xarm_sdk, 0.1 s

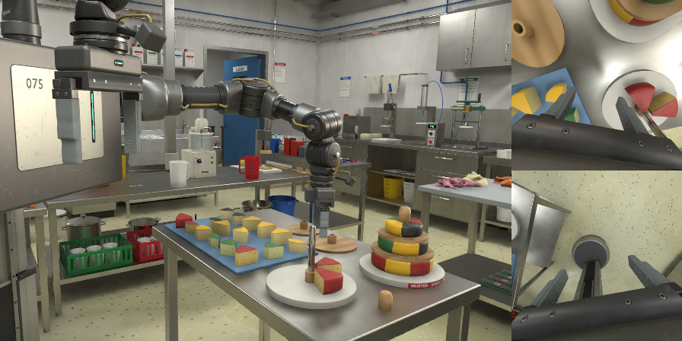R 347 -171 382, 0 0 -100, 0 -100 0, 110. L 544 483 109, 0 0 -100, 33 -94 0, 73. Base. Camera 680 -618 439, -28 95 -15, 96 29 2
right.set_servo_cartesian([346.8, -171.4, 382.3, -179.9, -0.1, 0.0])
right.set_gripper_position(850)
left.set_servo_cartesian([543.8, 482.9, 109.4, 179.8, -0.2, 19.5])
left.set_gripper_position(568)
base.move(0.0, 0.0, 0.0)

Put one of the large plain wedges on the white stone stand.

right.set_servo_cartesian([346.7, -171.4, 382.3, -179.9, -0.1, 0.0])
left.set_servo_cartesian([509.2, 533.4, 105.2, 180.3, -0.2, 37.5])
